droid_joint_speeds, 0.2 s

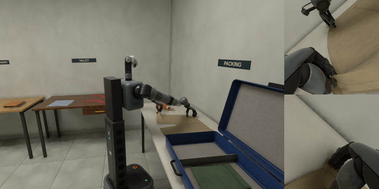R joints 65 12 -71 33 37 -53 70, 772 -104 19, -2 0 -100, 94 -33 -1, 57, tips 17 10 123, 27 83 125, 6 83 124, -16 84 121. L joints 52 71 -68 114 -129 45 -137, 497 128 65, 0 0 -100, -91 41 1, 0, tips 17 -45 121, 25 -59 125, 6 -58 124, -13 -51 121. Torso joints 669. Base. Camera -606 -1299 723, 51 83 -25, 85 -53 -2

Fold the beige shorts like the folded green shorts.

[-0.02, 0.04, 0.01, 0.10, -0.04, -0.04, 0.05, 0.56, 0.005, 0.064, -0.005, -0.004, -0.033, -0.003, 0.000, -0.019, -0.006, 0.004, -0.015, 0.000, 0.00, 0.00, 0.00, 0.01, 0.00, 0.00, 0.00, 1.00, 0.000, 0.000, 0.000, 0.000, 0.000, 0.000, 0.000, 0.000, 0.000, 0.000, 0.000, 0.000, 0.000, 0.000, 0.000, 0.00]
